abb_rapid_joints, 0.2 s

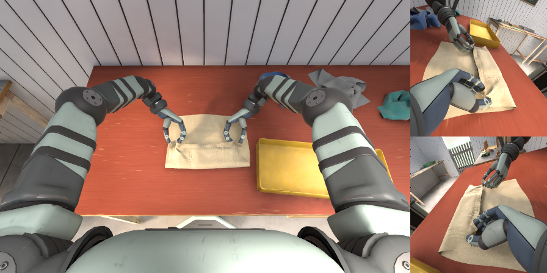R joints 83 11 39 45 22 -84 -73, 437 -107 885, -87 0 -49, 15 95 -27, 26, tips 12 20 104, 18 58 105, 3 58 105, -10 59 102. L joints 84 12 38 46 17 -84 -70, 437 110 886, -87 1 -50, -14 95 26, 25, tips 13 -20 104, 18 -58 105, 4 -58 105, -10 -58 102. Torso joints 801. Base. Head 0 62. Camera 121 0 1514, 47 0 -88, 0 -100 0
T_ROB_R: MoveAbsJ [83.4,11.2,39.1,45.1,21.7,-84.0,-72.5], vmax, fine, tool0;
T_ROB_R: g_MoveTo 25.7;
T_ROB_R: Set_thumb [12.5,20.1,104.3];
T_ROB_R: Set_index [17.9,58.5,105.5];
T_ROB_R: Set_middle [3.3,58.2,105.2];
T_ROB_R: Set_ring [-10.3,58.9,102.1];
T_ROB_L: MoveAbsJ [83.8,12.1,38.0,46.3,17.4,-83.8,-69.5], vmax, fine, tool0;
T_ROB_L: g_MoveTo 25.4;
T_ROB_L: Set_thumb [12.7,-20.4,104.4];
T_ROB_L: Set_index [17.7,-58.5,105.2];
T_ROB_L: Set_middle [3.6,-58.3,105.1];
T_ROB_L: Set_ring [-10.4,-58.3,102.2];
Set_torso [800.6];
Set_base [0.0,0.0,0.0];
Set_head [0.1,62.0];

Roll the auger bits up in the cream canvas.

T_ROB_R: MoveAbsJ [84.7,11.4,39.2,45.4,21.5,-82.1,-72.7], vmax, fine, tool0;
T_ROB_R: g_MoveTo 25.5;
T_ROB_R: Set_thumb [12.4,20.2,104.3];
T_ROB_R: Set_index [17.9,59.0,105.5];
T_ROB_R: Set_middle [3.4,58.2,105.3];
T_ROB_R: Set_ring [-10.9,59.5,102.8];
T_ROB_L: MoveAbsJ [85.0,12.3,38.3,46.4,17.0,-82.1,-69.9], vmax, fine, tool0;
T_ROB_L: Set_thumb [12.7,-20.5,104.3];
T_ROB_L: Set_index [17.9,-59.0,105.4];
T_ROB_L: Set_middle [3.4,-58.7,105.3];
T_ROB_L: Set_ring [-10.1,-58.4,101.9];
Set_base [0.2,0.0,0.0];
Set_head [0.2,61.9];
